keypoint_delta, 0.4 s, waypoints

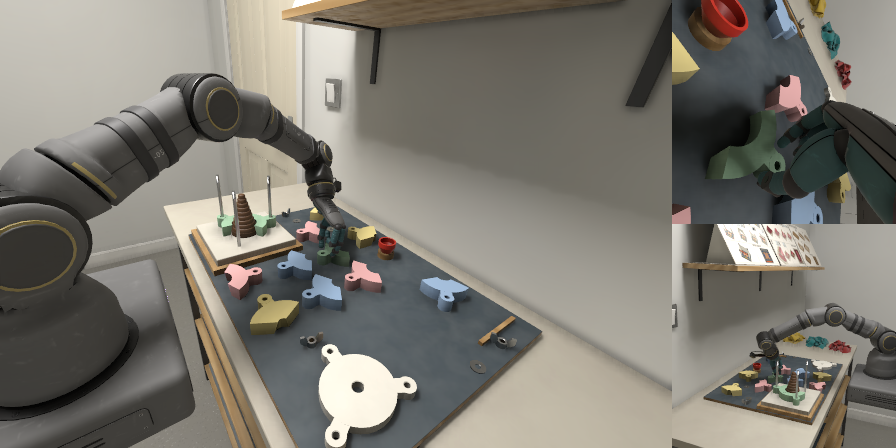R -1 363 601, -18 97 -13, 57 0 -82, 20, tips 13 16 104, 13 62 106, 5 36 62. Base. Camera 409, 2 45 90, 100 -5 0

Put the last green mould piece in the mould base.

R500511500502499496497499503t500500500i500501500m500500500 B500500500
